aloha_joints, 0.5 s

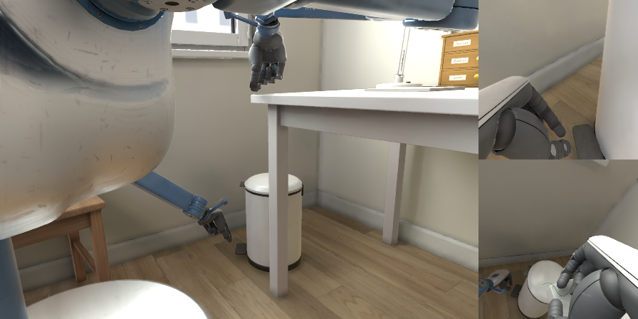R joints 88 26 -78 109 -112 74 -121, 669 98 748, -11 13 -98, 88 47 -4, 9, tips 24 45 155, 25 89 157, 9 62 105, -14 57 94, -31 55 85. L joints 35 36 -76 61 -7 -34 135, 788 356 105, 34 -31 -89, -71 -71 -2, 0, tips 21 -52 177, 23 -80 178, 9 -62 106, -14 -57 94, -30 -56 84. Torso joints 18. Camera -146 -523 770, 74 63 -23, 64 -76 -3
[0.608, 0.629, -1.332, 1.070, -0.129, -0.601, 2.364, 0.00, 0.021, -0.052, 0.177, 0.023, -0.080, 0.178, 0.009, -0.062, 0.106, -0.014, -0.057, 0.094, -0.030, -0.056, 0.084, 1.539, 0.456, -1.360, 1.904, -1.955, 1.290, -2.107, 0.07, 0.024, 0.045, 0.155, 0.025, 0.089, 0.157, 0.009, 0.062, 0.105, -0.014, 0.057, 0.094, -0.031, 0.055, 0.085, 0.018]

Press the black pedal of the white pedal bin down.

[0.607, 0.628, -1.332, 1.069, -0.130, -0.601, 2.364, 0.00, 0.022, -0.052, 0.177, 0.023, -0.081, 0.178, 0.009, -0.062, 0.105, -0.014, -0.057, 0.094, -0.030, -0.056, 0.084, 1.536, 0.443, -1.368, 1.893, -2.009, 1.285, -2.059, 0.06, 0.025, 0.045, 0.155, 0.025, 0.089, 0.157, 0.009, 0.062, 0.105, -0.014, 0.057, 0.094, -0.030, 0.055, 0.085, 0.018]
